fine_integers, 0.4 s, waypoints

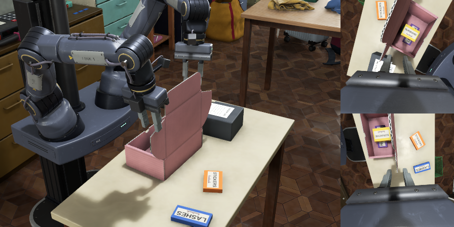R 565 -231 1003, 0 21 -98, 100 3 0, 32. L 511 43 1003, 10 -21 -97, -92 -40 -1, 32. Base. Camera 1189 -976 1594, -52 69 -50, 81 59 -2
56524,-23144,100311,-20786,-21361,-2290,3168,51104,4301,100290,25145,-16446,2996,3233,0,0,0

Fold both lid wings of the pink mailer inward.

56536,-23146,100296,-20780,-21357,-2288,3168,55753,8245,100214,21377,-20768,2265,3233,0,9,0
